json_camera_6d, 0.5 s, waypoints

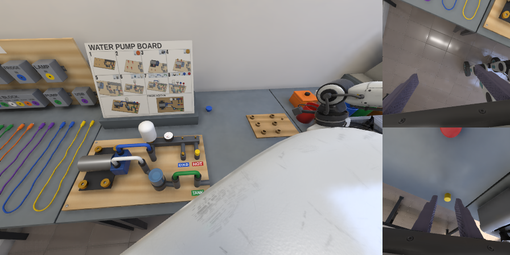R 451 136 474, 21 90 38, 90 -33 30, 40. L -502 236 113, 0 65 76, 83 -42 37, 128. Base. Head -34 49. Camera 510, 0 -66 -76
{"right": {"position": [0.451, 0.136, 0.474], "rotation": [-0.392, -0.275, 0.878, 0.896, -0.332, 0.296], "gripper": 0.040}, "left": {"position": [-0.502, 0.236, 0.113], "rotation": [-0.560, -0.626, 0.542, 0.828, -0.424, 0.367], "gripper": 0.128}, "base": [0.000, 0.000, 0.000], "head": [-0.595, 0.856]}

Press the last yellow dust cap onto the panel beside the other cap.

{"right": {"position": [0.471, 0.162, 0.459], "rotation": [-0.277, -0.258, 0.925, 0.945, -0.249, 0.214], "gripper": 0.040}, "left": {"position": [-0.502, 0.236, 0.113], "rotation": [-0.560, -0.626, 0.542, 0.828, -0.424, 0.367], "gripper": 0.128}, "base": [0.000, 0.000, 0.000], "head": [-0.594, 0.856]}
